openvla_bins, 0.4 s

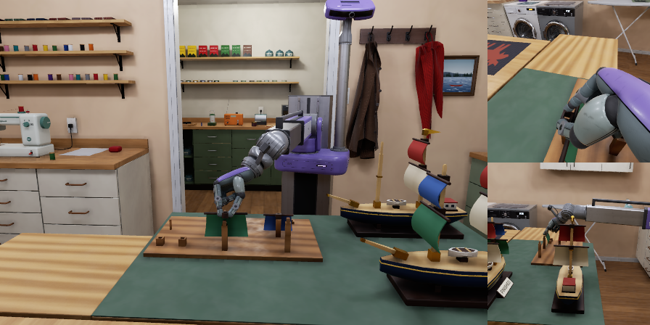R -45 125 845, -4 89 -46, -100 -1 6, 0, tips 15 36 121, 16 62 122, 7 32 72, -8 28 66, -17 31 57. Base. Camera 406, 0 -98 -20

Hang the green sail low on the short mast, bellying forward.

158 79 151 130 110 126 0 128 128 128 128 128 128 128 128 126 128 128 127 128 128 128 128 128 128
